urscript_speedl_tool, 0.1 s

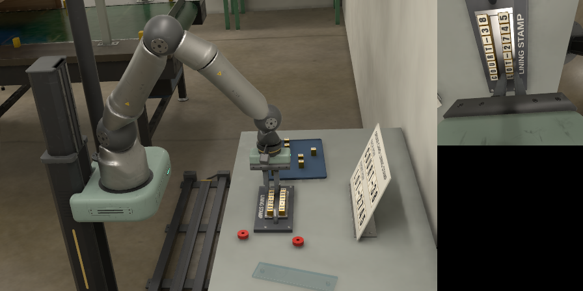R 66 940 1517, 0 100 0, -99 0 13, 15. Base. Camera 977, -4 46 89, 100 9 0

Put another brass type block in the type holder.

speedl(in_tool([0.000, 0.000, 0.000, 0.00, 0.00, 0.00]), a=5)
rq_move(186)
set_base([0.000, 0.000, 0.00])
